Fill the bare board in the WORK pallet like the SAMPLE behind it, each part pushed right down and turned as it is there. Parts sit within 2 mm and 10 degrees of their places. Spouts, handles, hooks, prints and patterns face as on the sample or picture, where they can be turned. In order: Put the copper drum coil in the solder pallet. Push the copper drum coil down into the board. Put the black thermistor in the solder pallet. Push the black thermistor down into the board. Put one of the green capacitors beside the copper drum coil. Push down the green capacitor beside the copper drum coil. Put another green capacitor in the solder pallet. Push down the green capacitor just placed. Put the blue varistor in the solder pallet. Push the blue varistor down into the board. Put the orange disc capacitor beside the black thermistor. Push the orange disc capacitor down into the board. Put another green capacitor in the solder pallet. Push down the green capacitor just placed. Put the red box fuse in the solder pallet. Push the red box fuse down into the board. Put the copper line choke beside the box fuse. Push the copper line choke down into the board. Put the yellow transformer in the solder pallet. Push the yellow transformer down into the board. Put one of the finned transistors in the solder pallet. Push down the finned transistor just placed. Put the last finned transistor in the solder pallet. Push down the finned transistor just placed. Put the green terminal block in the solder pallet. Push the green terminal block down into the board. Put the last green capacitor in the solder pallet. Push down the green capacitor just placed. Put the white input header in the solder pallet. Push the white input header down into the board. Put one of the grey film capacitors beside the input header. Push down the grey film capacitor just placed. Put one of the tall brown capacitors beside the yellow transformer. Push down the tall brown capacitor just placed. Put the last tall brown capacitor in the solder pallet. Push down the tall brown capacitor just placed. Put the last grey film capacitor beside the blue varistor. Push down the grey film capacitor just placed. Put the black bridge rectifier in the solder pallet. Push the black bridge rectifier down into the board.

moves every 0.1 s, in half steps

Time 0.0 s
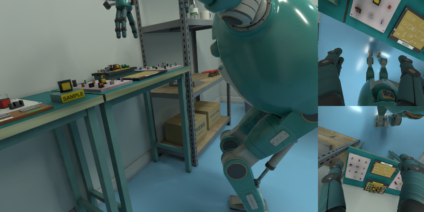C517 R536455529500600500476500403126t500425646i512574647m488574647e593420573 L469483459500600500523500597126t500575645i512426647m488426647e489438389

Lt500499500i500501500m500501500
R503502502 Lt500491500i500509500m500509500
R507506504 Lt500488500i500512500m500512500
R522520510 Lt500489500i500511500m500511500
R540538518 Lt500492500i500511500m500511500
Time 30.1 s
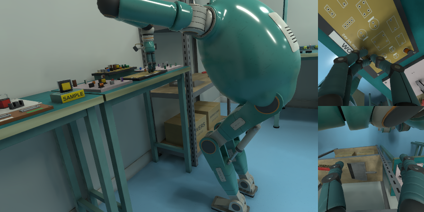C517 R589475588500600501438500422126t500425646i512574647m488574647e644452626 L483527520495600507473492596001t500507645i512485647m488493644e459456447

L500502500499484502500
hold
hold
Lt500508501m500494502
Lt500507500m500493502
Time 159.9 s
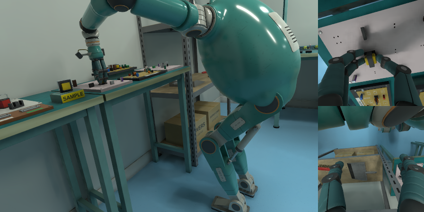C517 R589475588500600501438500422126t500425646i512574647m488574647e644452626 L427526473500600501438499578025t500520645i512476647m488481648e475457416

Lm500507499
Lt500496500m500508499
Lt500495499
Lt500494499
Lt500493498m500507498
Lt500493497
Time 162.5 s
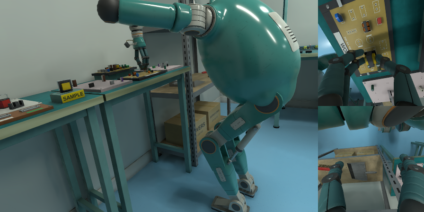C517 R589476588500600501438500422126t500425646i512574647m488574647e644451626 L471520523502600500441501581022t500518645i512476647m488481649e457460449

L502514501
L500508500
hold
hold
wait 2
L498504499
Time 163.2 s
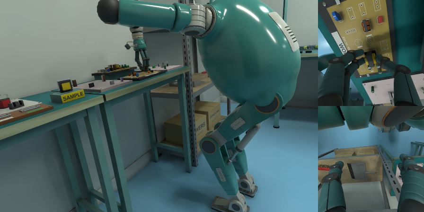C517 R589475588500600501438500422126t500425646i512574647m488574647e644451626 L472522523502600500441501581022t500518645i512476647m488481649e457461449

L498508499500498500500
hold
L500502500
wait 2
L500500500501500498500
L500500500502500497500
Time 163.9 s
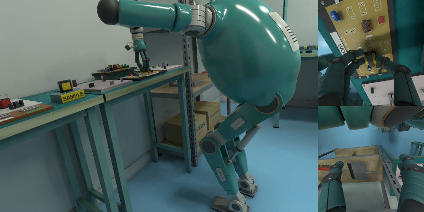C517 R589475588500600501438500422126t500425646i512574647m488574647e644451626 L472524523503600500440501580022t500518645i512476647m488481649e457462449

hold
hold
hold
L500502500
L500506500
L500508500
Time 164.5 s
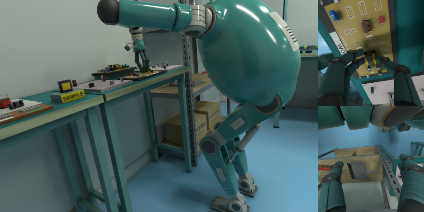C517 R589475588500600501438500422126t500425646i512574647m488574647e644451626 L472524523504600501440501580022t500518645i512476647m488482649e457462448

L500508500
hold
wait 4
L501500498
L500496500497500501500
L503496504492500507500
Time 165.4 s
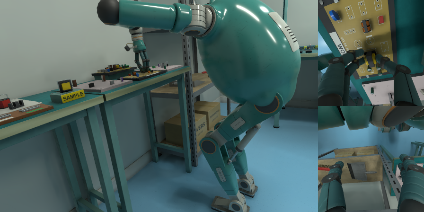C517 R589475588500600501438500422126t500425646i512574647m488574647e644452626 L472524523504600500440502580022t500518645i512476647m488481649e457462449

L503496504489500508500
L499496497505500496500
L495498493522500485500
L497496494514500492500
L502494501495500504500
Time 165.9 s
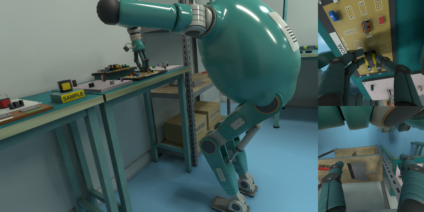C517 R589475587500600501438500422126t500425646i512574647m488574647e644452626 L471523522507600505440500580022t500518645i512476647m488481649e458462445

L503494506490500506500
hold
hold
hold
hold
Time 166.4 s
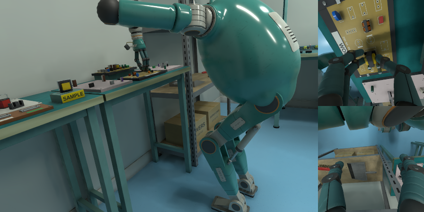C517 R589475588500600501438500422126t500425646i512574647m488574647e644451626 L472523523504600501440502580022t500518645i512476647m488481649e457462448

hold
L497504501
L498506499e501496498
Le502494501
L500500500
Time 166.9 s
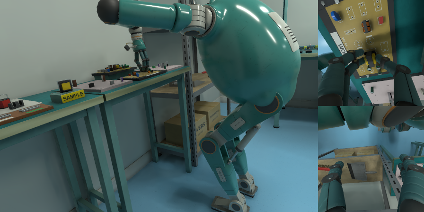C517 R589475588500600500438500422126t500425646i512574647m488574647e644452626 L471523523504600501440502580022t500518645i512476647m488481649e457461448

hold
hold
L500500500499500502500
hold
hold
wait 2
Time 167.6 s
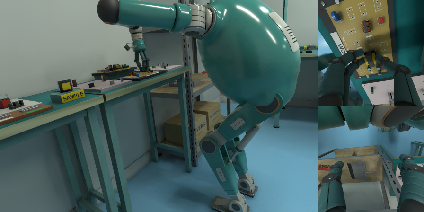C517 R589475588500600501438500422126t500425646i512574647m488574647e644452626 L471523523503600500440502580022t500518645i512476647m488481649e457461449

L500504500
L500508500
L500508500
L500506500
hold
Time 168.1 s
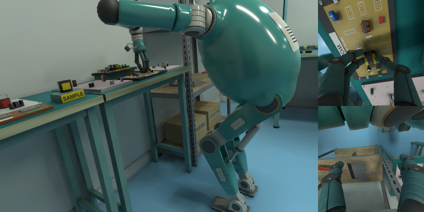C517 R589475588500600501438500422126t500425646i512574647m488574647e644452626 L471525523503600500440502580022t500518645i512476647m488481649e457462449

L500504500
hold
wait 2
Lt500501500m500504499
L500500500t500499500m500501500
L500494500t500501500i500498500m500498500
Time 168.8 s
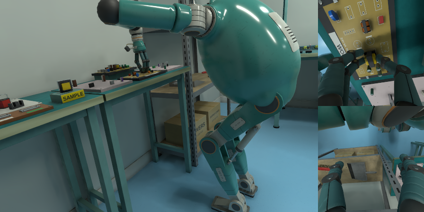C517 R589475588500600501438500422126t500425646i512574647m488574647e644452626 L471525523503600500440502580024t500520645i512476647m488481649e457462449

L500488500t500502500i500497500m500497500
L500478500t500504500i500495500m500496500
L501470498t500505500m500493499
L505472496499502502500i500499500m500494498
L510480490501502503500i500503500m500497498
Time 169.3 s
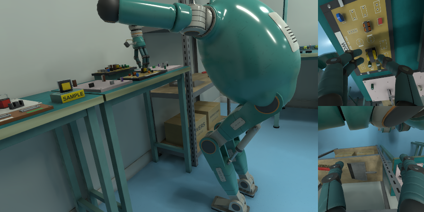C517 R589475588500600501438500422126t500425646i512574647m488574647e644452626 L472519522503600500440502580034t500525645i512471647m488475648e458460448

L518490485500500504500t500501500m500500499
L522498480502500505500t500501500
L518502485
L512506491
L505506496
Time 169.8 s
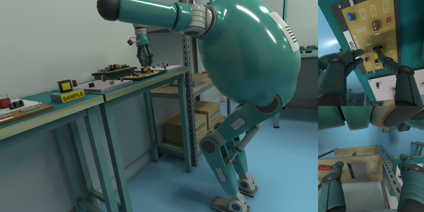C517 R589475588500600501438500422126t500425646i512574647m488574647e644452626 L476518519500600501441499580034t500526645i512475647m488475647e459459445

L501506498
L500508500
L500510500
L499512502499500502500
L500512500
